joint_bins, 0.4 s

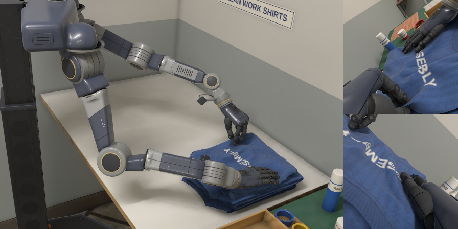R joints 58 33 -36 58 69 -47 -63, 597 -426 820, 37 8 -92, 90 20 38, 30, tips 56 104 75, 27 143 97, 5 153 102, -18 145 98, -39 123 85. L joints -25 71 -53 14 79 -39 -40, 633 -218 891, 9 -15 -99, -49 86 -17, 0, tips 15 -35 125, 25 -49 125, 6 -50 127, -10 -43 56, -22 -42 51. Torso joints 608. Base. Camera -52 -1373 1692, 30 83 -47, 95 -31 7

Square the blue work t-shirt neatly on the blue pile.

128 128 128 129 128 128 129 39 128 128 128 128 128 128 128 128 128 128 128 128 128 128 128 140 122 114 149 133 130 135 0 128 128 128 128 128 128 128 128 128 128 128 128 128 128 128 127 128 128 128
